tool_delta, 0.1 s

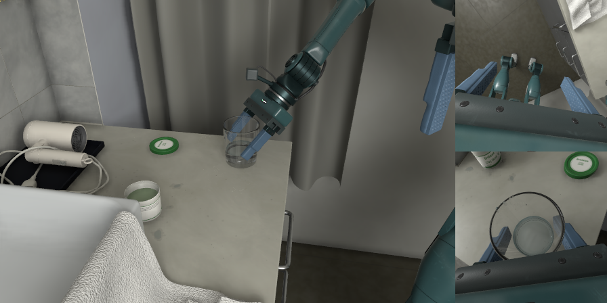R 19 440 731, -66 70 -29, -40 0 92, 76. L 217 163 261, 0 100 0, -56 0 83, 110. Camera 484, -1 53 85, 100 1 0

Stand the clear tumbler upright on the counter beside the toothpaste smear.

R501500499500500500488 L500500500
